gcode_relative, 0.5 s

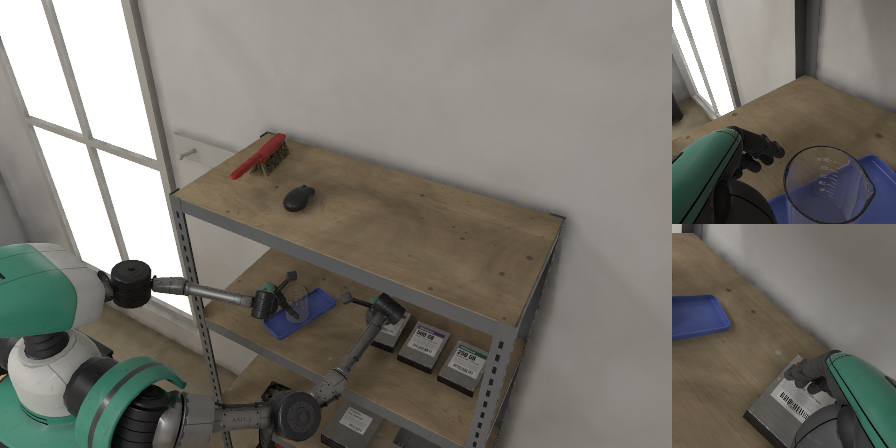R 621 -373 1064, -5 20 -98, 94 34 2, 96, tips 15 -12 123, 21 106 124, 4 106 125, -13 107 122, -28 104 102. L 601 -103 1030, 51 -20 -84, -41 -91 -3, 96, tips 15 11 123, 21 -103 125, 4 -105 126, -13 -104 122, -27 -99 105. Camera -295 -822 2150, 69 42 -59, 52 -86 0

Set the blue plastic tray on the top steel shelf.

T2 G91 G1 X-30.7 Y-5.1 Z-14.3 A3.9 B3.2 C1.1 S96.0
T2 M100 (index) 0.1 -2.7 -1.1
T2 M100 (ring) 0.0 -2.7 -1.0
T2 M100 (little) 0.0 -2.0 0.0
